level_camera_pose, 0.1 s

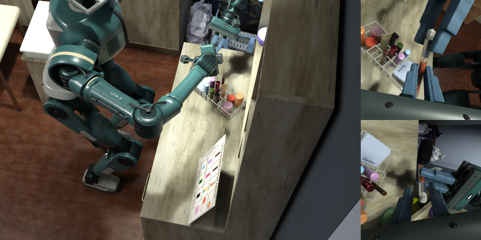R 134 1512 1188, 19 66 73, -16 -71 68, 28. L 137 1543 1231, -41 65 -64, -91 -32 26, 12. Base. Camera 1722, 1 86 52, 100 -1 0
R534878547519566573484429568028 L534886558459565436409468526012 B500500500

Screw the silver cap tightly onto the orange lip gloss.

R534878547506567574468431565028 L534886558459565436409468526000
